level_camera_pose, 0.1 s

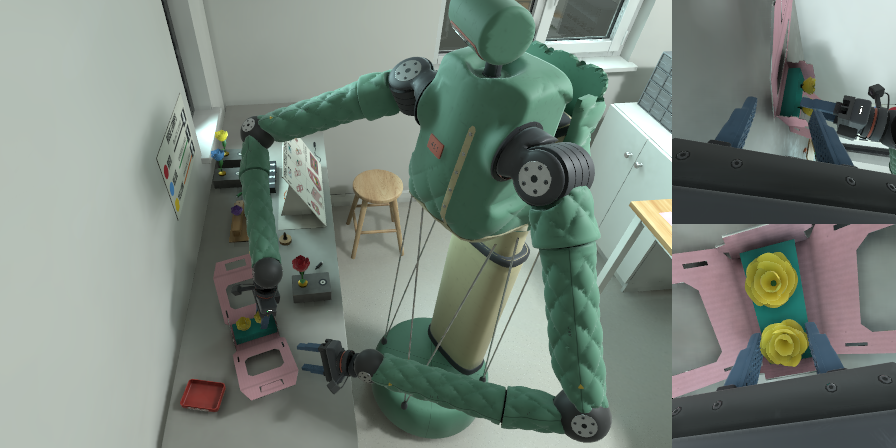R -246 1184 812, -19 98 -7, -36 -1 93, 48. L -104 1170 668, -89 33 32, -17 -88 44, 60. Base. Camera 1244, -1 69 72, 100 1 0
R438796453481598493464499593048 L474793417411533532483412544060 B500500500

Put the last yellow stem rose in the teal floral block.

R438798453481598493464499593043
